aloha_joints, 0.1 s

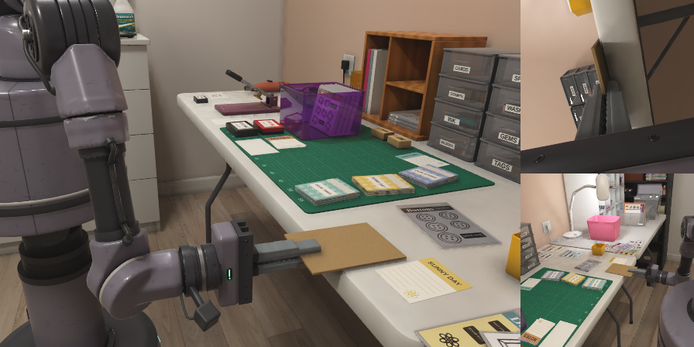R joints 76 95 69 74 103 -108, 404 -454 744, 100 -4 0, 0 0 -100, 3. Torso joints 108. Camera 142 -926 1075, 33 87 -37, 94 -35 2
[1.320, 1.666, 1.210, 1.291, 1.803, -1.882, 0.03, 0.108]

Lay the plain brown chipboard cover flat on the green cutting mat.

[1.317, 1.611, 1.285, 1.301, 1.784, -1.891, 0.00, 0.108]
